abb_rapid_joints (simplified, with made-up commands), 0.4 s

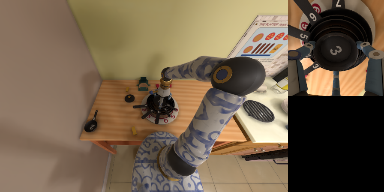R joints 38 23 48 118 -23 48 39, 449 17 108, 0 0 -100, 96 -27 0, 107, tips 0 -65 147, 54 31 147, -49 30 147. Torso joints 569. Base. Head 0 52. Camera 16 151 707, 62 0 -78, 0 -100 0
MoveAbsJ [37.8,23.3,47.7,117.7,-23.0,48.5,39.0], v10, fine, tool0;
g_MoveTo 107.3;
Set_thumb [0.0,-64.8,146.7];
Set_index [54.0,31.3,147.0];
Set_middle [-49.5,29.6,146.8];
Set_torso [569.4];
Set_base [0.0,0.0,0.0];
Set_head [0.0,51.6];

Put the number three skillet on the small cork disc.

MoveAbsJ [37.7,23.0,47.8,117.5,-22.8,49.0,39.0], v10, fine, tool0;
g_MoveTo 115.2;
Set_thumb [0.0,-69.2,146.4];
Set_index [58.6,34.1,147.0];
Set_middle [-54.7,32.6,146.8];
Set_base [0.0,-0.1,0.0];
